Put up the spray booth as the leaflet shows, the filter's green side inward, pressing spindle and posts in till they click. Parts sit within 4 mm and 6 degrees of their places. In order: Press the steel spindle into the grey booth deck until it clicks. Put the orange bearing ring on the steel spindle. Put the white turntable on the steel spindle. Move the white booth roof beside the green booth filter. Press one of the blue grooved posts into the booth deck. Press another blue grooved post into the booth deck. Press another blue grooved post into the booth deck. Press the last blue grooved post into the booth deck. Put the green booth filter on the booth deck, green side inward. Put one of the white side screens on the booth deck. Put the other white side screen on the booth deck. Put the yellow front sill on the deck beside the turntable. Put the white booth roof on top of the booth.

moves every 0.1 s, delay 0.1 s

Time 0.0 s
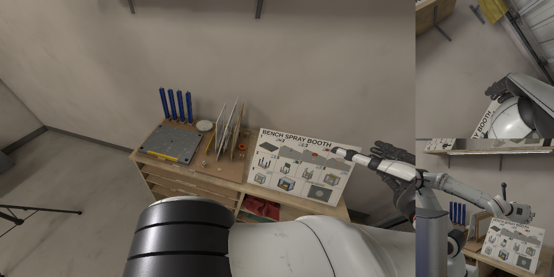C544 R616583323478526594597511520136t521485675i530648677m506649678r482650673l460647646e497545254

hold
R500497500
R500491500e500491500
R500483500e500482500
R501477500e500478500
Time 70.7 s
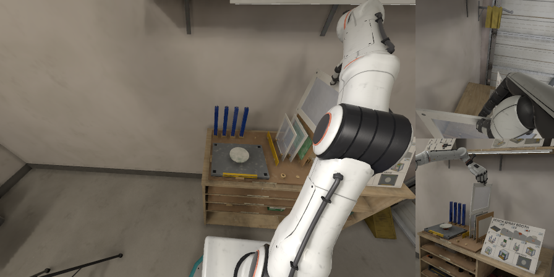C544 R649570412505587549598506480000t520555676i523575678m509564589r486561579l469560572e566545295

R523517487500500501500
R520523495500501502500
R515531505501501502500
R510538513
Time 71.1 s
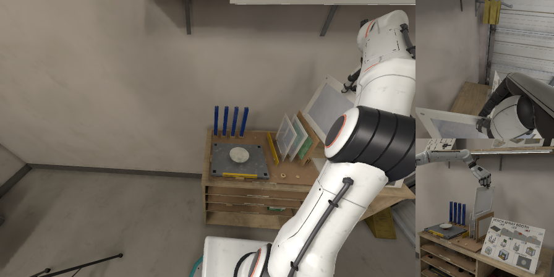C544 R661578404502587550598509480000t520555676i523575678m509564589r486561579l469560572e569545292

R506541519500500501500
R505542521500500501500
R505543522501501501500
R505542521501501501500
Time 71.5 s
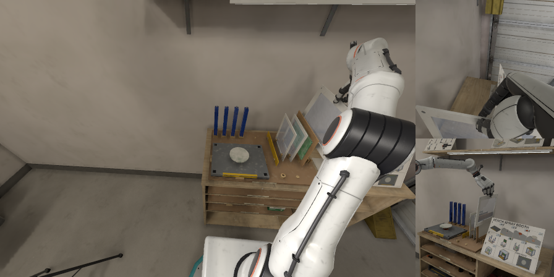C544 R665596412499587549597512480000t521555676i523575678m509564589r486561579l469560572e573550298

R504539520501500501500
R504535519501500501500
R503528515501500501500
R502522511
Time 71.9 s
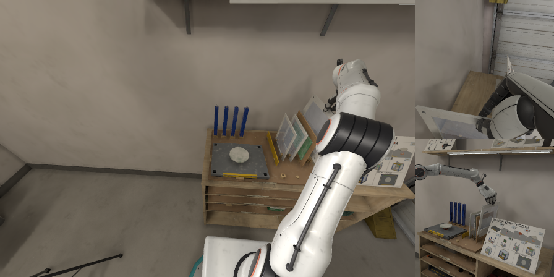C544 R668614421498587550597514480000t521555676i523575678m509564589r486561579l469560572e578558306

R501513507
R500508504500501500500
R500502502
R499500500t512536484
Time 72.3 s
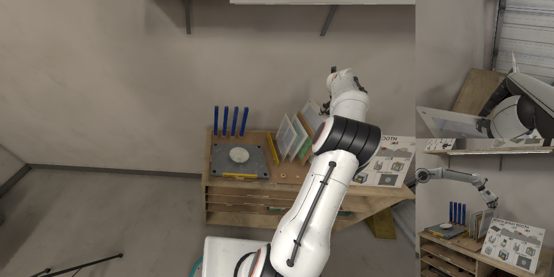C544 R669622425497587550597515480000t521555676i523575678m509564589r486561579l469560572e580563310

hold
hold
hold
hold
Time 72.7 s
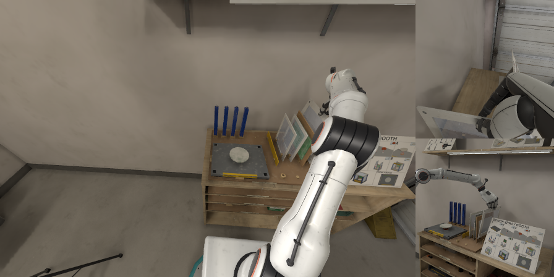C544 R669622426497587550597515480000t521555676i523575678m509564589r486561579l469560572e580563310

hold
R498498498
Rt512536483i506469485
hold
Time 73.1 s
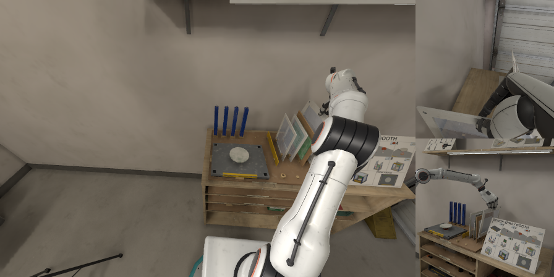C544 R669622426497587550597515480000t521555676i523575678m509564589r486561579l469560572e580563310

hold
hold
R499498499501501499500
R498498499
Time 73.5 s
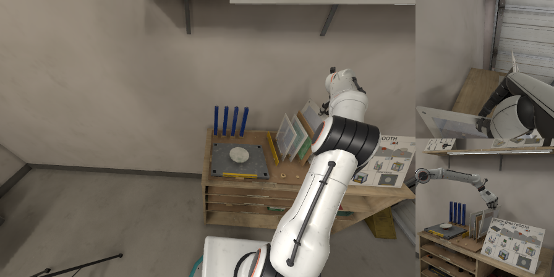C544 R669622426497587550597515480000t521556676i524576678m509564589r486561579l469560572e579563310

R498499499502501498500
R498499499502502498500
hold
R499498499500501499500
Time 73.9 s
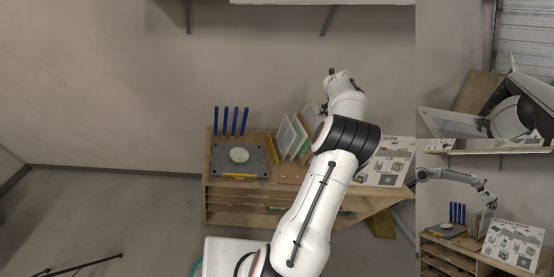C544 R669623426501585552597513478000t521556676i524576678m509564589r486561579l469560572e578561309

hold
hold
hold
R499500499
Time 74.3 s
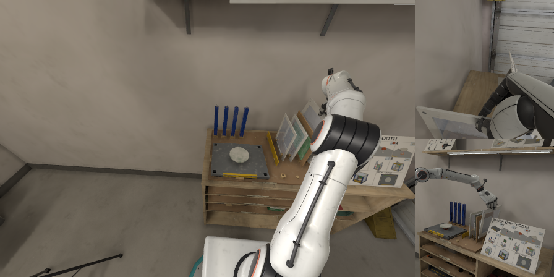C544 R669623426502585552597512477000t521556676i524576678m509564589r486561579l469560572e578561310

R498503498501500499500
R498509498501500498500
R498512498500500498500t513536484
R498515498500501498500
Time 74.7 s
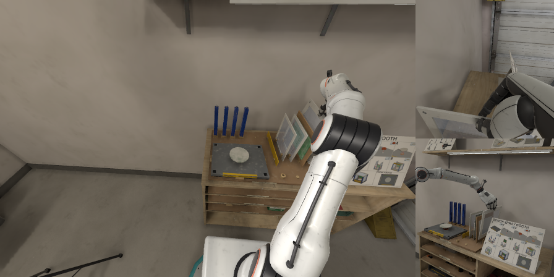C544 R669625426503585553597511477000t521556676i524576678m509564589r486561579l469560572e577560309

R499514498500501498500
R498511498500500497500
R498508499500500496500
R498505499500500495500
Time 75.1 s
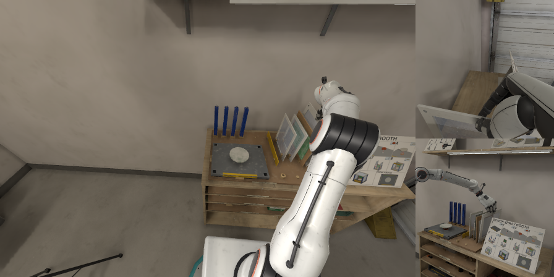C544 R669631426506585552597508476000t522556676i524576678m509564589r486561579l469560572e577560310

R498504499499500495500
R497503499
R498503499500500498500
R499502498
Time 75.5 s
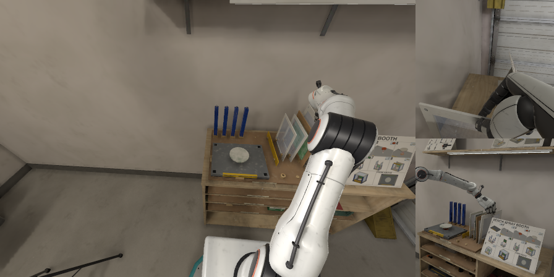C544 R668634426511585552597501477000t522556676i524576678m509564589r486561579l469560572e576560310

R499501498
hold
hold
R500498499
R500497499
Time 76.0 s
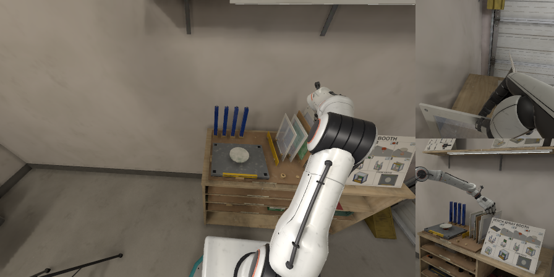C544 R668635426512585552597500477000t523556676i524576678m509564589r486561579l469560572e575560310

R500496499500498500500
R500495499500496500500
R501495498501495500500
R501497498501495500500
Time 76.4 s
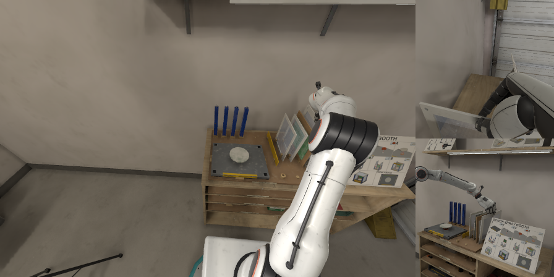C544 R669634426510585552598500481000t522556676i524576678m509564589r486561579l469560572e576560309

R500499499500496500500
R500501499
R500501498500499500500
R499501498
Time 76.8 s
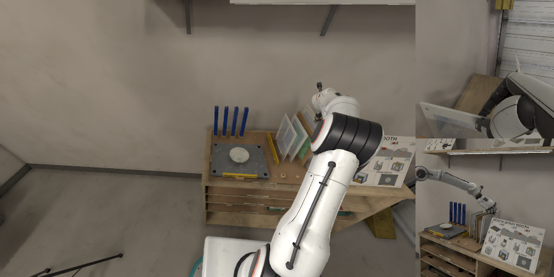C544 R669635426507585552599500485000t523556676i524576678m509564589r486561579l469560572e576559308

hold
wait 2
R499500499t506519493i502483493
Rt499500500i500499500
Rt500499500i500501500
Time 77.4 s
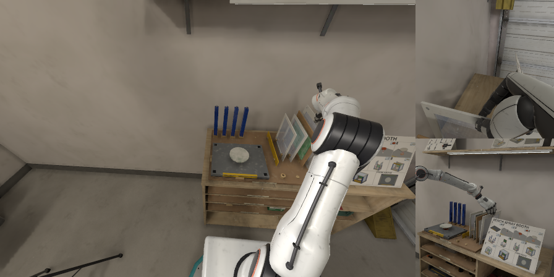C544 R669635426507585552599500486000t522555676i523576678m509564589r486561579l469560572e577559308

Rt501499500i501501500
Rt501499500i500502500
Rt501498500i500502500
Rt500492500i499509500m500497504r500498505l501498505
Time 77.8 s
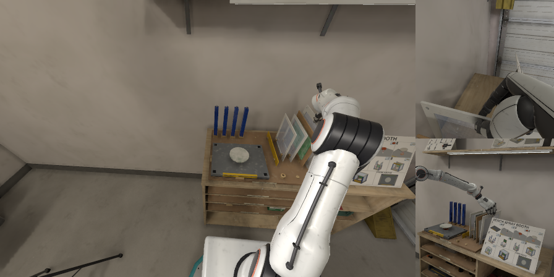C544 R669635426507585552599500486000t523553676i524579678m509564589r486561579l469560572e577559308

Rt499493500i498509500m500499505
Ri499506500m500498510r500498509l501497508
Rt499499500i499502500m500500507r500498507l500499505
Rr500500505l500500504
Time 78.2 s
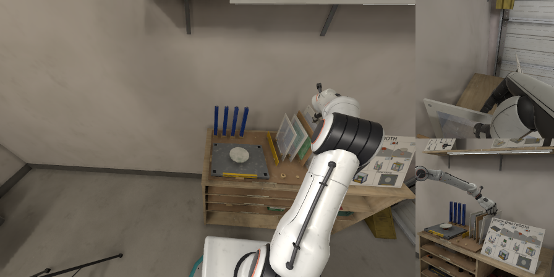C544 R669635426507585552599500486008t522546676i522587678m509562597r486558587l469556579e577559308

Rm500500503r500500503l500500502
Rm499500503r500500503l501500502
Rm499500503l501500502
Rm500500503r500499502l501500502
Rt500495500i499505500m500500503l500499501
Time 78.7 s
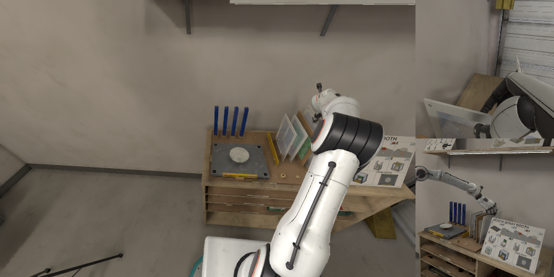C544 R669635426507585552599500486008t522545676i522588678m509562602r486558593l470556583e577559308

Rm500500503l500499501
hold
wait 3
R500499499t500506500i501494500
R500500499499500501500m499500500
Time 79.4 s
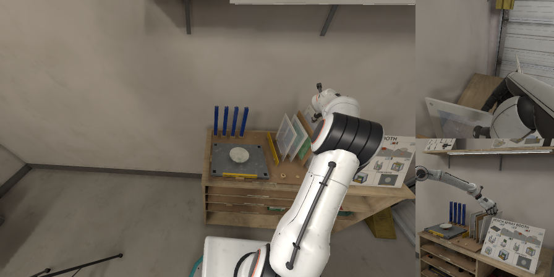C544 R669635426507585552599500486015t521541676i521592678m509562606r486557594l469555584e577559308

R500500499498499502500i501494500
R500500500498499502500t500504500i501494500
R500500500499500502500t500504500i501494500
R500500499499500502500t500504500i500494500m501500500
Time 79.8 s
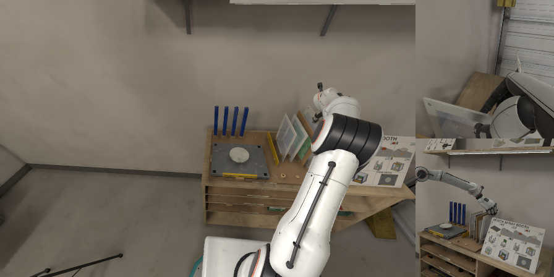C544 R669636426505586550599502487005t522547676i523585679m508562606r486557594l469555584e577560309

Rt500504500i500494500
Rt500504500i500494500
Rt500504500i501494499
Rt499500500i500497499
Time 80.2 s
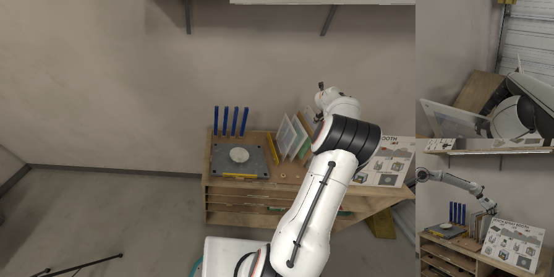C544 R669636426503587550599504486000t522552677i523578679m509562606r486557594l469555584e578561310

Rt501513496i502485495m500500497r500500498l501500499
Rt503527489i505473488m500499495r500500496l501501496
Rt504537484i507464482r500500496
R499497499t504536484m500500495r500500496l501501496
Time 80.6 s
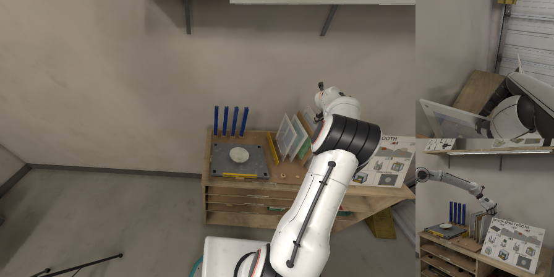C544 R669636426503587550599504486000t522553676i523574678m509562603r486557592l470556583e578561309

R499496499500500499500i507464482m500500495r500500496l501501497
R498495500500500498500m500500496r500501496l501501497
R497496500500499496500m500500496r500501496l500501497
R496497499500500495500m500500496r500501496l500501497
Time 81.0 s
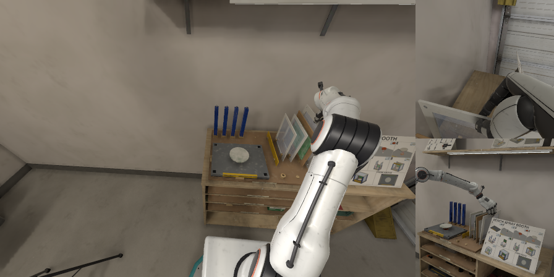C544 R669636426504587549599503486000t522554676i524574678m509561597r486557587l470557578e578561309

R497498498500500496500m500500496r500501496l500501497
R497498499500500497500m500501496r499501496l500501497
R498497499500500497500
Rm500502498r499502498l500501498
